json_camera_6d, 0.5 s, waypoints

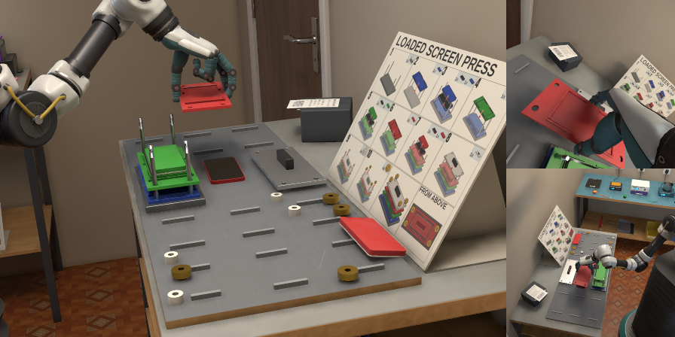R -99 -147 1413, 7 94 33, 99 -11 11, 84, tips 15 -2 125, 24 97 126, 7 97 125, -10 42 56, -22 41 51. Base. Camera 1327, -7 -95 -32
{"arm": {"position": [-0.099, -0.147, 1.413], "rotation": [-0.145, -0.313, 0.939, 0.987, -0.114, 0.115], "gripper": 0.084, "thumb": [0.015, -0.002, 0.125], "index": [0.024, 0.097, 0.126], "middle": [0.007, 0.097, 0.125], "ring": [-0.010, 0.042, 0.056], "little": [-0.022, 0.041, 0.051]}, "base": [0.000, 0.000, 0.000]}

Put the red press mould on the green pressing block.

{"arm": {"position": [-0.142, -0.103, 1.315], "rotation": [-0.226, -0.304, 0.925, 0.972, -0.135, 0.193], "gripper": 0.069, "thumb": [0.017, 0.035, 0.123], "index": [0.023, 0.079, 0.128], "middle": [0.006, 0.078, 0.124], "ring": [-0.011, 0.042, 0.056], "little": [-0.021, 0.041, 0.051]}, "base": [0.000, 0.000, 0.000]}
